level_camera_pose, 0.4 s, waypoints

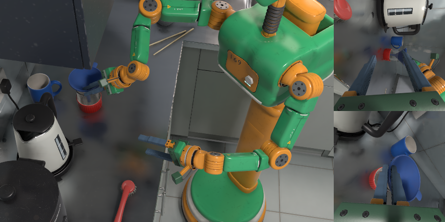R -215 1115 937, -75 64 17, -31 -56 77, 7. L -14 1115 728, -84 32 45, -32 -94 7, 60. Camera 2071, 3 79 61, 100 -4 0
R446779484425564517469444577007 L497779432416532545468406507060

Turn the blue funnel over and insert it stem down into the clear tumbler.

R446779484426565516469445577028 L497779432416532544468406508060
